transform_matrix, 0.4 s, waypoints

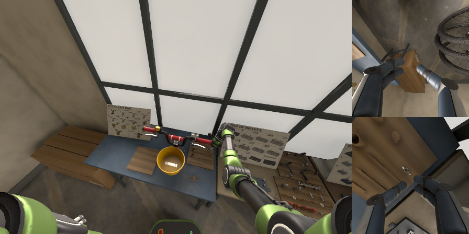R 630 -296 856, 15 -2 -99, 60 -79 11, 14, tips 0 -16 145, 12 15 147, -12 15 147. L 150 472 942, 34 13 -93, -74 65 -18, 25, tips 0 22 145, 12 -21 147, -12 -21 147. Base. Camera 115 0 1703, 72 1 -69, 1 -100 0
right matrix: 0.784 0.602 0.150 0.630 0.612 -0.791 -0.025 -0.296 0.103 0.111 -0.988 0.856; gripper: 0.014; thumb: 0.000 -0.016 0.145; index: 0.012 0.015 0.147; middle: -0.012 0.015 0.147
left matrix: -0.585 -0.735 0.342 0.150 -0.745 0.654 0.133 0.472 -0.321 -0.177 -0.930 0.942; gripper: 0.025; thumb: 0.000 0.022 0.145; index: 0.012 -0.021 0.147; middle: -0.012 -0.021 0.147
base: 0.000 0.000 0.000

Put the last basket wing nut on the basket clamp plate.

right matrix: 0.792 0.590 0.155 0.636 0.602 -0.798 -0.040 -0.293 0.100 0.125 -0.987 0.809; index: 0.012 0.015 0.146; middle: -0.012 0.015 0.146
left matrix: -0.585 -0.735 0.343 0.150 -0.745 0.654 0.133 0.473 -0.322 -0.178 -0.930 0.942; thumb: 0.000 0.021 0.145; middle: -0.012 -0.020 0.146
